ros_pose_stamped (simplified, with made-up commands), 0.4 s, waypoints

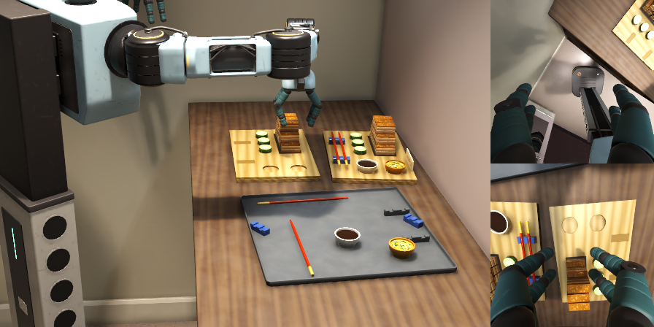R 513 -215 126, -4 -6 -100, -77 64 0, 51, tips 19 -34 131, 19 33 131, -19 33 131, -19 -33 131. L 349 219 335, 0 0 -100, 0 -100 0, 112, tips 19 66 131, 19 -66 131, -19 -66 131, -19 66 131. Base. Camera -676 -1403 789, 59 69 -43, 76 -65 2
right_pose: {position: {x: 0.5132, y: -0.2149, z: 0.1260}, orientation: {x: 0.425, y: -0.905, z: 0.018, w: 0.033}}
right_gripper: {position: 0.0509}
right_thumb: {thumb_x: 0.0186, thumb_y: -0.0339, thumb_z: 0.1306}
right_index: {index_x: 0.0186, index_y: 0.0332, index_z: 0.1306}
right_middle: {middle_x: -0.0186, middle_y: 0.0332, middle_z: 0.1309}
right_ring: {ring_x: -0.0186, ring_y: -0.0331, ring_z: 0.1309}
left_pose: {position: {x: 0.3487, y: 0.2193, z: 0.3353}, orientation: {x: 1.000, y: 0.001, z: -0.001, w: 0.001}}
left_gripper: {position: 0.1117}
left_thumb: {thumb_x: 0.0186, thumb_y: 0.0661, thumb_z: 0.1310}
left_index: {index_x: 0.0186, index_y: -0.0661, index_z: 0.1310}
left_middle: {middle_x: -0.0186, middle_y: -0.0661, middle_z: 0.1310}
left_ring: {ring_x: -0.0186, ring_y: 0.0662, ring_z: 0.1310}
base: {forward: 0.0000, left: 0.0000, turn_left: 0.000}

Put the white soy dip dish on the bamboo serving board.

right_pose: {position: {x: 0.4296, y: -0.3712, z: 0.1257}, orientation: {x: 0.348, y: -0.937, z: 0.007, w: 0.020}}
right_gripper: {position: 0.0521}
right_thumb: {thumb_x: 0.0186, thumb_y: -0.0342, thumb_z: 0.1310}
right_index: {index_x: 0.0186, index_y: 0.0344, index_z: 0.1303}
right_middle: {middle_x: -0.0186, middle_y: 0.0348, middle_z: 0.1311}
right_ring: {ring_x: -0.0186, ring_y: -0.0348, ring_z: 0.1312}
left_pose: {position: {x: 0.3486, y: 0.2181, z: 0.3356}, orientation: {x: 1.000, y: 0.001, z: 0.000, w: 0.000}}
base: {forward: -0.0001, left: 0.0001, turn_left: 0.000}
